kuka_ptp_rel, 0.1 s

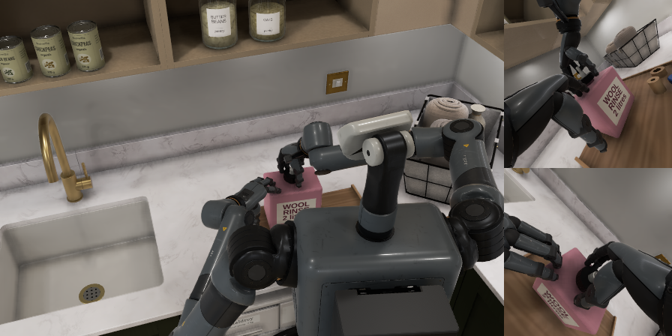R joints 86 37 -88 102 54 -59 73, 577 95 1101, -2 0 -100, 91 42 -2, 64, tips 16 6 124, 27 87 125, 6 88 125, -13 40 65. L joints -15 33 -7 135 49 -44 -17, 495 177 1059, 42 -31 -85, -68 51 -53, 96, tips 17 13 122, 29 -104 124, 6 -108 125, -18 -107 121. Torso joints 789. Camera -619 228 2108, 78 -1 -63, -4 -100 -3

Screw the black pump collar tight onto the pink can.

R: PTP_REL {A1 0.03, A2 0.93, A3 0.51, A4 -1.19, A5 7.23, A6 4.76, A7 -14.27}
R: GRIP(63.2)
L: PTP_REL {A1 -0.03, A2 -0.02, A3 -0.04, A4 -0.03, A5 -0.02, A6 0.05, A7 -0.05}
L: GRIP(87.2)
